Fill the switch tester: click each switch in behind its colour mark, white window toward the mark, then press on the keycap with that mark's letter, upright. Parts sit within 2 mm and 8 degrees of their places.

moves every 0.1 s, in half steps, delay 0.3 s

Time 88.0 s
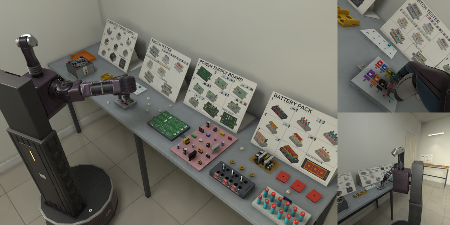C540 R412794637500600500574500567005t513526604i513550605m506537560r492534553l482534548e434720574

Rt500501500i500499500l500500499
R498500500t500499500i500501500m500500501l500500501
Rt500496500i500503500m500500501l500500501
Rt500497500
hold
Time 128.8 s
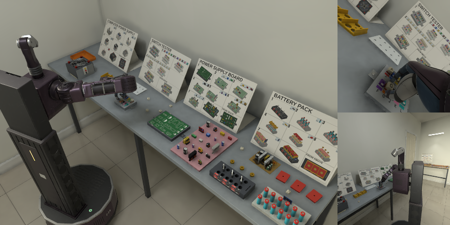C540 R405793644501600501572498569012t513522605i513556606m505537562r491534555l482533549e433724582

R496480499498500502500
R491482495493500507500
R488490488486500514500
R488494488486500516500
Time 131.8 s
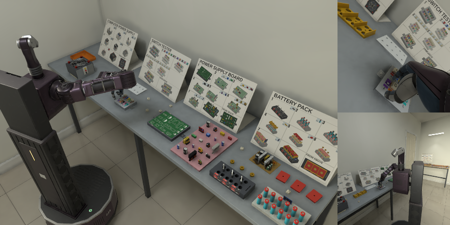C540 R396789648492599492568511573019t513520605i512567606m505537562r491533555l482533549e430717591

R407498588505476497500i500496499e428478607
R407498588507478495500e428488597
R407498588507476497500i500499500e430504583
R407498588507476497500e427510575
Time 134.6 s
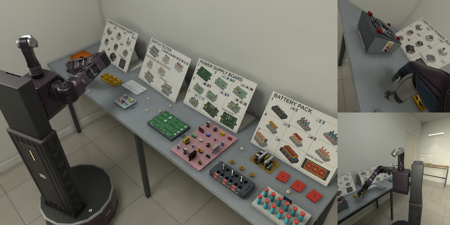C540 R341789692501600503525497597015t513520605i513559606m505537562r491533555l482533549e390720638

hold
hold
R498500500
hold
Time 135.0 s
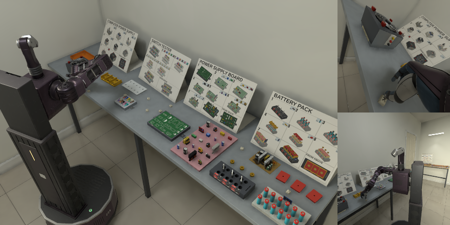C540 R341793688500600502526498597015t513520605i513559606m505537562r491533555l482533549e391722637

R498494500
R498482500
R499474492500502500500
R501472478500506500500
R502486470e505484497
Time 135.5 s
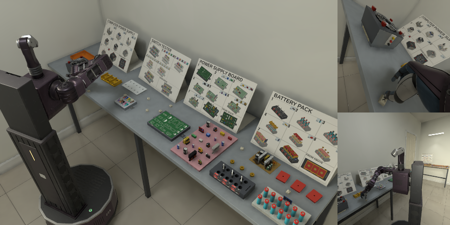C540 R341792688500600502526498597015t513520605i513559606m505537562r491533555l482533549e392722637

R502506472500506498500
R501522480
R500526488
R501518496
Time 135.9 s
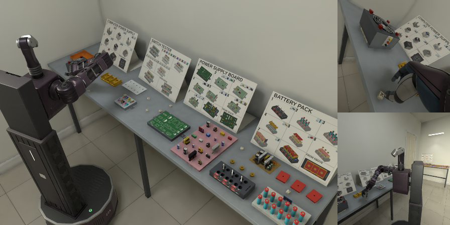C540 R341789684500600503529497596015t513520605i513559606m505537562r491533555l482533549e393719637

R500510498
hold
R498500500
hold
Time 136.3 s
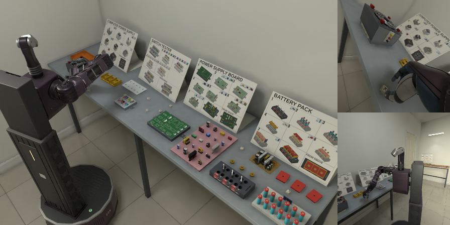C540 R342793682501600502530497595015t513520605i513559606m505537562r491533555l482533549e393722637

hold
R498504500
R498510500
R498520500
R498526500
R498526500
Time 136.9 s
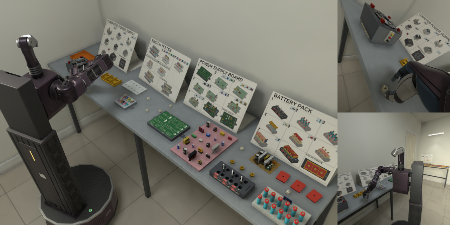C540 R342794682501600502530498595015t513520605i513559606m505537562r491533555l482533549e392723637

R498520498500500502500
R498512500
R498508498t500506500i500494500l501499501
hold
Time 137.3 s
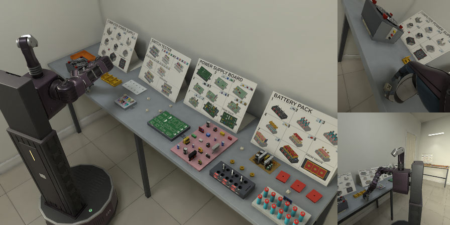C540 R342799682501600502530498595015t513520605i513559606m505537562r491533555l482533549e392726637

Rt500506500i500494500
Rt500506500i500494500
Rt500502499i500497499
Rt500503499i500497499m500500499r500501499l500500499
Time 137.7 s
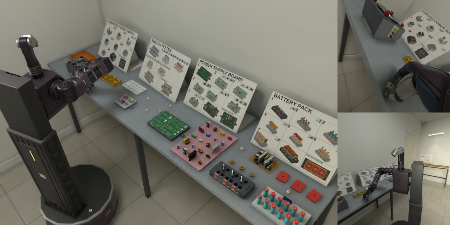C540 R342800682500600502530498595009t513524605i513554606m505537562r491533555l482533550e392727637

R500498500
R500484498m500500498r500501498l500501498
R507464495500496500500e513468496
R527432482500488500500r500500499e538438477
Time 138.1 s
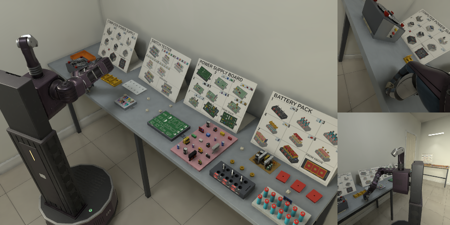C540 R342800682500600502530498595006t513526605i513552605m505537562r491534555l482533550e392727637

R551402465500478500500e570414449
R581382445500466500500e604400408
R603380432498456500500e620402367
R614402423498450500500e618422339
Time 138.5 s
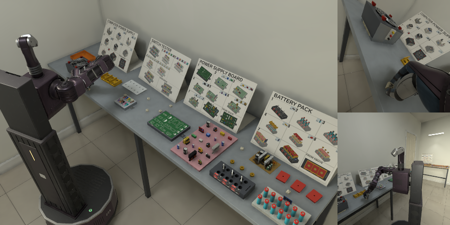C540 R344794681500600502527498596006t513526605i513552605m506537560r491534553l482534548e395721635

R614432423498448500500e601452328
R614464423500448500500e583486326
R614484425500448500500e571528326
R614502425500448500500e554552336
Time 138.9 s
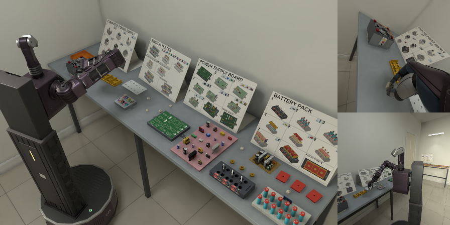C540 R365771667500600502496498600006t513526605i513552605m506537560r491534553l482534548e421702604

R611514427500450500500e532564359
R611536429500450500500e517568381
R609560431498452500500
R594580438498458500500
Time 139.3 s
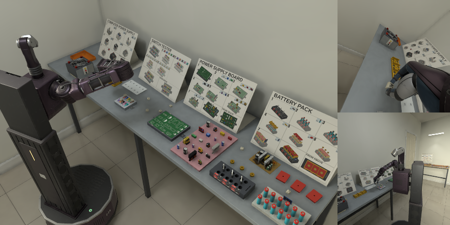C540 R385768654499600502467498594006t513526605i513552605m506537560r491534553l482534548e431706580

R573586452500466500500
R545572470500480500500
R520548487500490498500
R505524497
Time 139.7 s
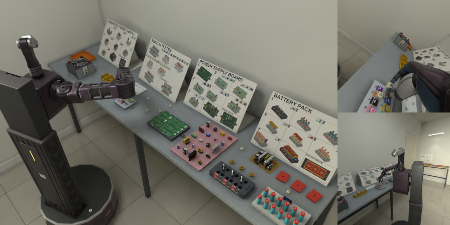C540 R407780640498600502437498577006t513526605i513552605m506537560r491534553l482534548e433721559

hold
hold
hold
R498502500498502500500
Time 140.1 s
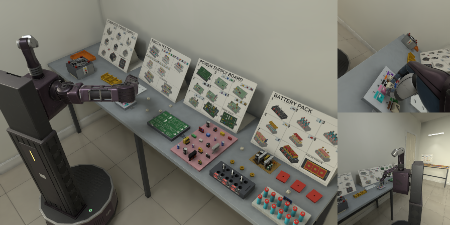C540 R412789637498600502432498573006t513526605i513552605m506537560r491534553l482534548e433723559

R498506500
R498512498500502500500
R498516498500502500500
R498514498
R498512502
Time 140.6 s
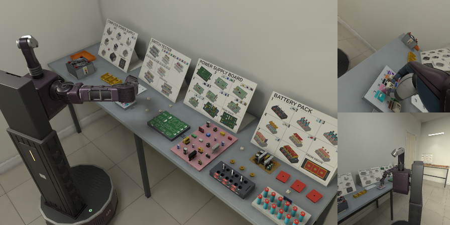C540 R412790637499600501432498574006t513526605i513552605m506537560r491534553l482534548e433723560

R498508502
Rt500502500i500499500
Rt500501500
Rt500499500i500501500
